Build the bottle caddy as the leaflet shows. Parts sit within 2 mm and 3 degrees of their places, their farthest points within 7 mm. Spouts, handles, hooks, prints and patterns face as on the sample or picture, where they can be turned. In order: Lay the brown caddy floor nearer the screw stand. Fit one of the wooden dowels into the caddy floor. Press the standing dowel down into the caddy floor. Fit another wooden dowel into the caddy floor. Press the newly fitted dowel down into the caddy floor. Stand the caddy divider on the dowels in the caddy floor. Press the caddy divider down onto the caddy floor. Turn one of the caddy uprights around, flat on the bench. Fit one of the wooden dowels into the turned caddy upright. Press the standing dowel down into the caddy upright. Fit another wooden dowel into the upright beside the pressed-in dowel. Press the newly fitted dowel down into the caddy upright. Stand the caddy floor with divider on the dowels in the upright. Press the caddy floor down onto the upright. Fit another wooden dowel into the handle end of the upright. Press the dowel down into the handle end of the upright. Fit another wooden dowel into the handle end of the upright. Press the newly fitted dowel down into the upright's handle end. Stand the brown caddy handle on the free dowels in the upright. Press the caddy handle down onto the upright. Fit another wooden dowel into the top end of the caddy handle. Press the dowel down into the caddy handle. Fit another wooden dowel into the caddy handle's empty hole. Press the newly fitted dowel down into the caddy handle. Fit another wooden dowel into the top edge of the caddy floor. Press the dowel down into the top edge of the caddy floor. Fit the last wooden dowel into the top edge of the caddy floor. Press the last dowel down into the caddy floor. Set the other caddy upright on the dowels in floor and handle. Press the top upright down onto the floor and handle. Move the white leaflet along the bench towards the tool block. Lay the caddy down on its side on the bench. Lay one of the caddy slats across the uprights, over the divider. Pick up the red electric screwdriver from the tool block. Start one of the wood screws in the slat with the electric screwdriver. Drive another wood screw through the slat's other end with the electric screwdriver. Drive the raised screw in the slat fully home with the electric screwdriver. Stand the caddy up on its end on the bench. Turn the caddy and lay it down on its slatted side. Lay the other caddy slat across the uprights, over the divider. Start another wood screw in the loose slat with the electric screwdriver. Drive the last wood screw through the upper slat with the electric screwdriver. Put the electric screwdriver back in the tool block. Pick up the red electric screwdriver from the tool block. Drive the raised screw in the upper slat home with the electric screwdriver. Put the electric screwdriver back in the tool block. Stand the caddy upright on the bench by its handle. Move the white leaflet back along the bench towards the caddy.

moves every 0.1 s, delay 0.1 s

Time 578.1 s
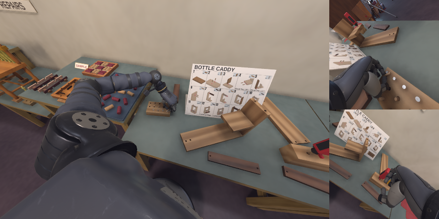C551 R638563257501600500520500598007t517531606i518562607m507544574r490541566l479539560e622552165 L509634363500600499416500554000t517464607i519445608m506457575r490460566l479461560e422575343 E540551

L499502501t501498498i501502498m500500497r500500497l500500498
Ll500500497
Lt500496498i500504499m500500497r500500497
Lm500500497r500500497l501500497
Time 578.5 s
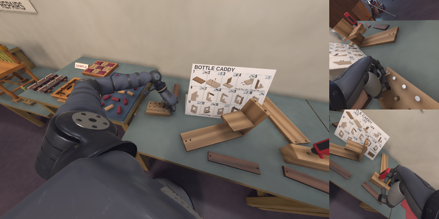C551 R638563257501600500520500598007t517531606i518562607m507544574r490541566l479539560e622552165 L509634363500600499416500554000t518464606i519446607m506457572r490460563l479461557e422575343 E540551

Lm500500497r500500497
Lm500500497r500500497l500500498
Lm500500497r500500497l500500498
Lm500500497r500499498
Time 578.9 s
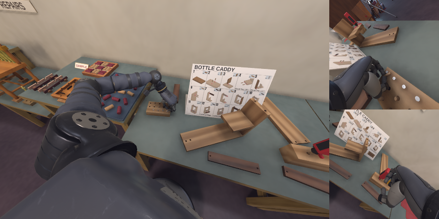C551 R638563257501600500520500598007t517531606i518562607m507544574r490541566l479539560e622552165 L509634363500600499416500554000t517464606i519446607m507456568r490460560l479461554e422575343 E540551

L499501501
L498500501m500499498r499499499l500499499
L498499501
L499497501
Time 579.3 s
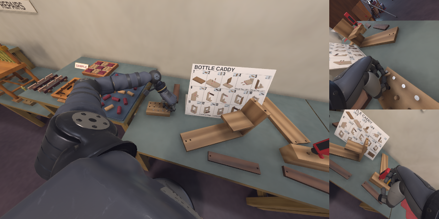C551 R638563257501600500520500598007t517531606i518562607m507544574r490541566l479539560e622552164 L508634363500600499416500554000t517463606i519446608m507456565r490459558l479460553e422575343 E540551

L499494501t501497499r500499499l500499499
L499491501
L500491500
L500492500
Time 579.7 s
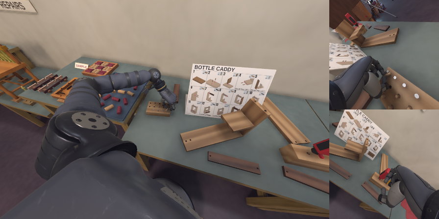C551 R638562257501600500520500598007t517531606i518562607m507544574r490541566l479539560e622552165 L508631364500600499416500554000t518464606i519446608m507455565r490458557l478459552e421574343 E540551

L500492500
L500494500
L500496500
L500498500
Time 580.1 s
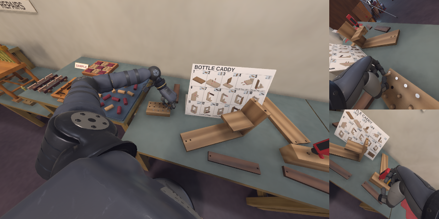C551 R638562257501600500520500598007t517531606i518562607m507544574r490541566l479539560e622552164 L508628364500600499416500554000t518464606i519446608m507455565r490458557l478459552e421573343 E540551

hold
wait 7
Lt500498499i501504497r500499500
hold
hold
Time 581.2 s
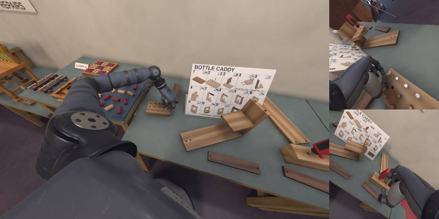C551 R638563257501600500520500598007t517531606i518562607m507544574r490541566l479539560e622552164 L508628364500600499416500554000t518464606i519446608m507455565r490458557l478459552e421573343 E540551

L505498498499499500500
L510496495497497500500
L519491490494495500500
L526487486490493501500
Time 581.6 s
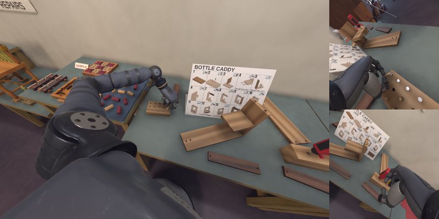C551 R638562257501600500520500598007t517531606i518562607m507544574r490541566l479539560e622552164 L511627362500600496415502552000t518464606i519446607m507455565r490458557l478459552e423574344 E540551

L534484483487492501500e522507509
L538483481486491501500
L539482480485490501500
L538482480485490502500
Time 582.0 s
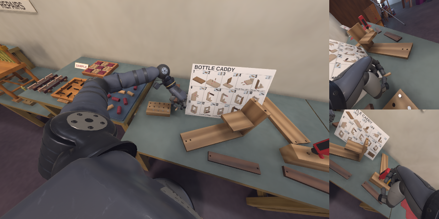C551 R638563257501600500520500598007t517531606i518562607m507544574r490541566l479539560e622552164 L526620354500597477409509540000t518464606i519446607m507455565r490458557l478459552e434578348 E540551

L538482481485491502500
L538483481484491501500
L537484481484491501500
L536484481484492502500e526506503
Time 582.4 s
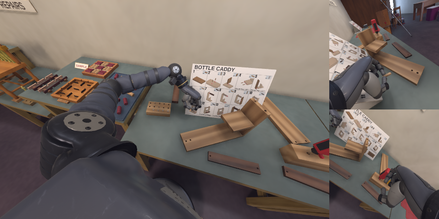C551 R638562257501600500520500598007t517531606i518562607m507544574r490541566l479539560e622552164 L542612345502589455404514524000t518464606i519446607m507455565r490458557l478459552e446582350 E540551

L536484481484492502500e526503503
L536484481484492502500
L536484481484492502500
L536484481484492503500
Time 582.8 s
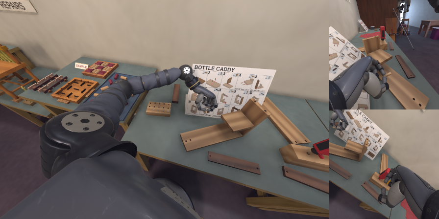C551 R638563257501600500520500598007t517531606i518562607m507544574r490541566l479539560e622552164 L558605336505576436402515510000t518464606i519446607m507455565r490458557l478459552e458584351 E540551

L535485481484492503500
L534486482484492503500
R497500504501499501500 L532487483484492503500
R493502510501497501500 L530487483484492502500e519504497
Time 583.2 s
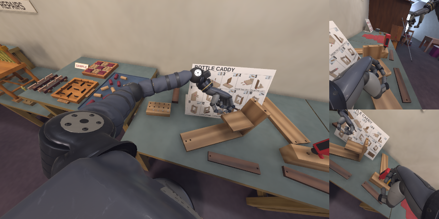C551 R638563257500600500520500598007t517531606i518562607m507544574r490541566l479539560e622553165 L573598327510559420401510495000t518464606i519446607m507455565r490458557l478459552e469586349 E540551

R487504520502494501500e506504511 L528488484484492502500
R481506529503492502500e509504520 L527488485484492503500
R476507536503490502500 L526490485484492503500
R473509541504489502500 L526490486484492503500
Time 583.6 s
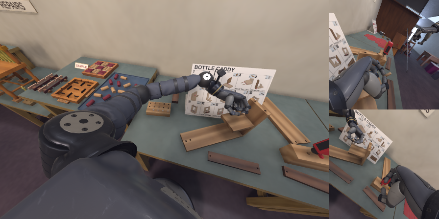C551 R632564267498600503511497599007t517531606i518562607m507544574r490541566l479539560e625554173 L586591320518539410402503482000t518464606i519446607m507455565r490458557l478459552e476588348 E540551

R472509543504488503500 L525490486484492503500
R471509543504488503500 L523491486484492503500
R471507543504488503500 L520492488486493503500
R471506543504489503500 L517493490488494503500
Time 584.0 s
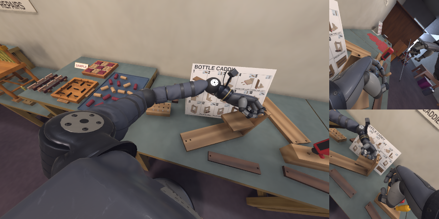C551 R619568285493599508493491599007t517531606i518562607m507544574r490541566l479539560e629560190 L596586314527518405404493471000t518464606i519446607m507455565r490458557l478459552e482591345 E540551

R472506543504489502500 L512495493491495502500
R473505542505489502500e500508540 L507497495495497501500
R475506537504490502500e499506533 L503499498498499500500
R479508530503492502500
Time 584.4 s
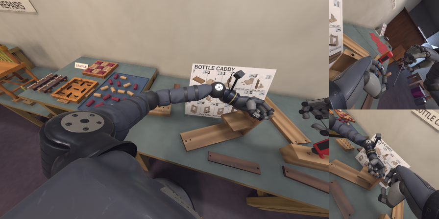C551 R607571303488598512477485596007t517531606i518562607m507544574r490541566l479539560e630564207 L601585311532509406406487467000t518464606i519446607m507455565r490458557l478459552e484592343 E540551

R486508520503494502500
R493506511502496501500
R497504504
R499501501 L499499499
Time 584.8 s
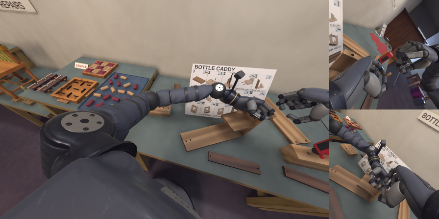C551 R602574311485598513470482594007t517531606i518562607m507544574r490541566l479539560e629566212 L601584311532508406406487467000t518464606i519446607m507455565r490458557l478459552e484592343 E540551

hold
hold
hold
R499502501499500499500
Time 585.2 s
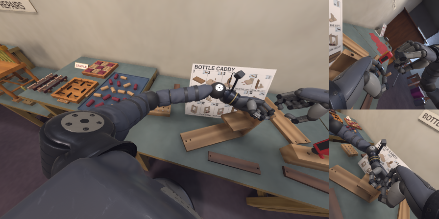C551 R602574311485598514470482594007t517531606i518562607m507544574r490541566l479539560e629566212 L601584311532508406406487467000t518464606i519446607m507455565r490458557l478459552e484592343 E540551

R498504502498500497500 L500500500
R497507503497500495500
R497509503496500495500
R498510502497500496500
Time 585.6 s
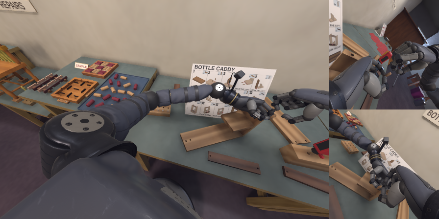C551 R601577312490599510469488594007t517531606i518562607m507544574r490541566l479539560e629565215 L601584311532508406406488467000t518464606i519446607m507455565r490458557l478459552e484592343 E540551

R498509502
R498509501
R499508500
R500507500
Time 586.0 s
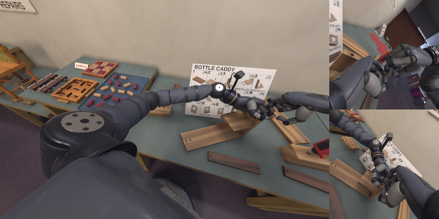C551 R601581313492599508469489594007t517531606i518562607m507544574r490541566l479539560e628566215 L601584311532508406406487467000t518464606i519446607m507455565r490458557l478459552e484592343 E540551

R500505500
hold
hold
Rt500502500i500496500
hold
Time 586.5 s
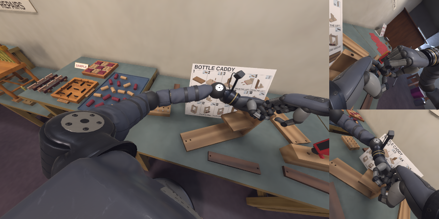C551 R601582313492599509469489594007t517531606i518562607m507544574r490541566l479539560e628567215 L601584311532508406406487467000t518464606i519446607m507455565r490458557l478459552e484592343 E540551

Rt500503500i500495500
Rt500503500i500495500
Rt500503500i500495500
Rt500503500i501495500
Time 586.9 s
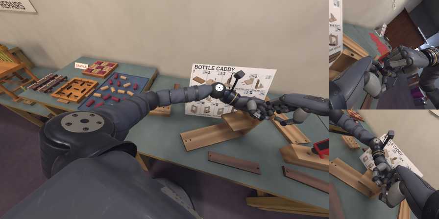C551 R601582313492599509469489594000t517535606i518556608m507544574r490541566l479539560e628567215 L601584311532508406406487467000t518464606i519446607m507455565r490458557l478459552e484592343 E540551

Rt500499499i500499499
Rt501501498i501498498m500500499r500500499l500500499
Rt501503497i501496497m500500497r500500497l501500497
Ri501497498
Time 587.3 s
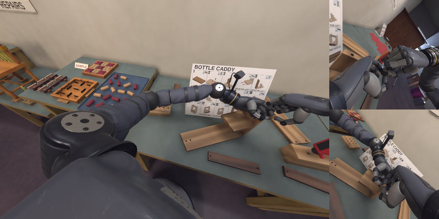C551 R601582313492599509469489594000t518535606i519555607m507544573r490541565l479539559e628567215 L601584311532508406406488467000t518464606i519446607m507455565r490458557l478459552e484592343 E540551

Rt500504498i500496498m500500497r500500497l501501497
Rt500504499m500500497r500500497l501500497
Rm500500497l500500498
Ri501495498m500500497r500500497l500500498 Lt500498500i501503498
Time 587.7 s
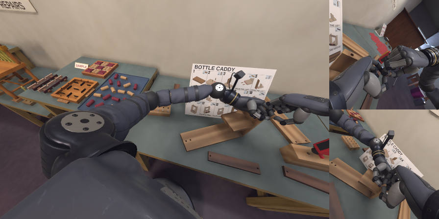C551 R601582313492599509469489594000t518536605i519555607m507544569r490540561l479539555e628567215 L601584311532508406406488467000t518464606i519446607m507455565r490458557l478459552e484592343 E540551

Rm500500497r500500497l500500498 Lt500499500i500501499
Lt500501500i500499500
Rm500500497r499501498l500501498 Lt500502500i499498500
Lt500504500i500496500
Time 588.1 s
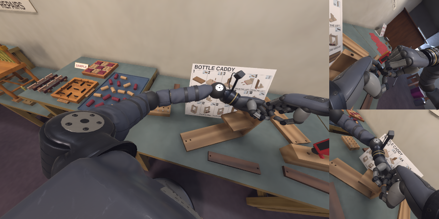C551 R601582313492599509469489594000t518536606i519554608m507544566r491540558l479539553e628567215 L601584311532508406406488467000t517465606i519445607m507455565r490458557l478459552e484592343 E540551

Lt500505501i499493500m500500501r500501501l500501501
Rm500501498r500501499l500501499 Lt500502500i499494500m500499503r500500503l500501504
Lm500501507r500500504
Li500498500m500501507r500501504
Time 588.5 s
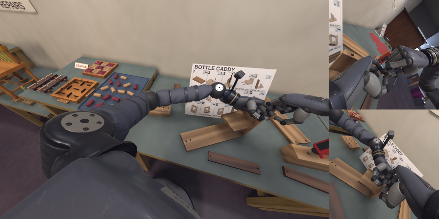C551 R601582313492599509469489594000t518536606i519554608m507545563r490542557l478541551e628567215 L601584311532508406406487467007t517469607i518439607m507455567r490458559l478460555e484592343 E540551

Rr500501499 Lr500500503l500500502
Lr500500502
Lm500500502r500500502l500500502
hold
L500500501r500500502l501500501
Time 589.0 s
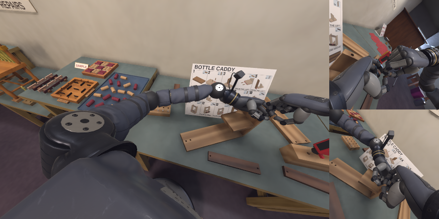C551 R601582313492599509469489594000t518536606i519554608m507545562r490542556l478541551e628567215 L601584311532508406406487467006t517468606i518437607m507456574r490459564l478460558e484592343 E540551

L498499507r500501501
L495499513r500501501
L494499517r500501501l500501501
L494499516
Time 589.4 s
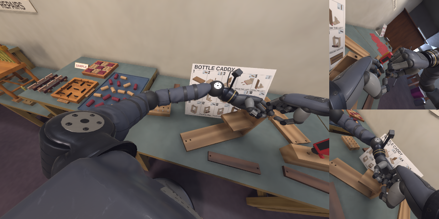C551 R601582313492599509469489594000t518536606i519554608m507545562r490542556l478541551e628567215 L600584316532508406406487467006t517468606i518437607m507456574r490460565l479460559e483592344 E540551

L497498509
L499499503
hold
hold
L495499502502500501500
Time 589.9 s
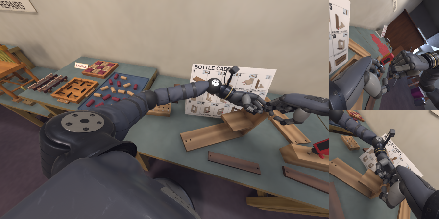C551 R601582313492599509469489594000t518536606i519554608m507545562r490542556l478541551e628567215 L599584318532508406406487467006t517468606i518437607m507456574r490460566l478461559e482591344 E540551

R499500500 L490497506504500501500
R495502500 L480494511508500502500e481485512
R490506501500499500500 L471492516511501503500e473479516
R481512501500498499500 L463489520515501503500e467475517
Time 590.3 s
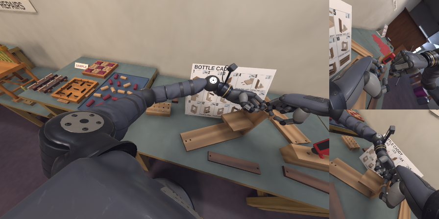C551 R600583313492599509469489594000t518536606i519554608m507545562r490542556l478541551e628568215 L593583321532517407407488466006t517468606i518437607m507456574r490460566l478461559e474586349 E540551

R473518501 L459488523517501504500e464474515
R466523501499498499500 L457487524517501504500e463473512
R461527500499498499500 L457488523517501505500
R458528501499498499500 L457488523518501505500
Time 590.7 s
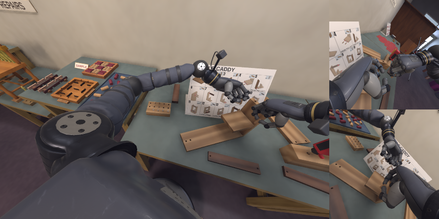C551 R588591313493600507466491593000t518536606i519554608m507545562r490542556l478541551e627572218 L575579331529541414407491464006t517468606i518437607m507456574r490460566l478461559e459575354 E540551

R457529501499498499500 L458489523518501505500
R457528501500497499500 L459489522518501505500
R458529501500497498500 L459489522517501505500
R458528501499498498500 L460488521517501505500
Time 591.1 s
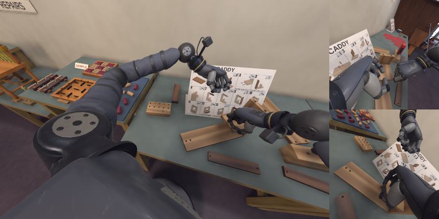C551 R569604314495600506462492592000t518536606i519554608m507545562r490542556l478541551e622580225 L557575342525564428407494463006t517468606i518437607m507456574r490460566l478461559e445566354 E540551

R457527501499498499500 L460489521518501505500
R456526501500498499500 L460489521518501505500
R457526501500498499500 L460490521517501506500e473483493
R457526501499497499500 L461490520517501506500e474482492
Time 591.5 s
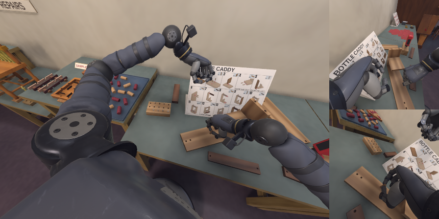C551 R551615314497600505459494591000t518536606i519554608m507545562r490542556l478541551e615588234 L540571352519582447407497462006t517468606i518437607m507456574r490460566l478461559e433559352 E540551

R459526501499497499500 L461490520517501506500
R465524500500498499500 L461490520517501506500
R472521500500499499500 L461490520517501506500
R482516500500499499500 L461490520518501506500
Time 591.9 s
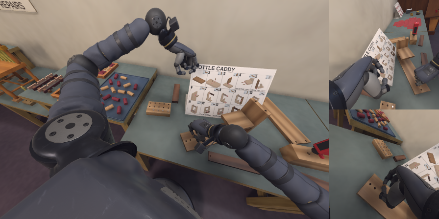C551 R535626314498600504456496590000t518536606i519554608m507545562r490542556l478541551e606595241 L522567361511594469407499463006t517468606i518437607m507456574r490460566l478461559e423553347 E540551

R490511500 L461491520517500506500
R496506500500499500500 L465492518515500506500
L470493516513501505500
L479495512509501504500
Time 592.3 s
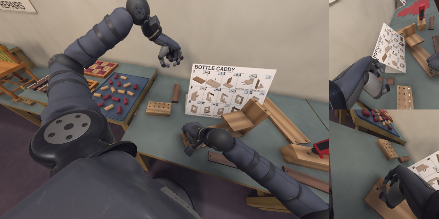C551 R531630315499600504455496589000t518536606i519554608m507545562r490542556l478541551e604597242 L506564370503600492407500463006t517468606i518437607m507456574r490460566l478461559e414550342 E540551

L487497507506500502500
L495499503503500501500
hold
L500500499
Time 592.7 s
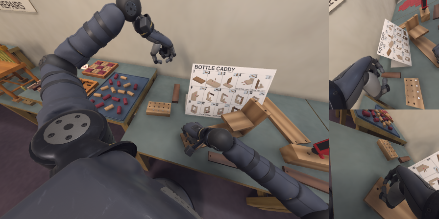C551 R531630315499600504455496589000t518536606i519554608m507545562r490542556l478541551e604597242 L501562374500600500407500463006t517468606i518437607m507456574r490460566l478461559e412550341 E540551

hold
hold
R500502499
R500505498
R500507498
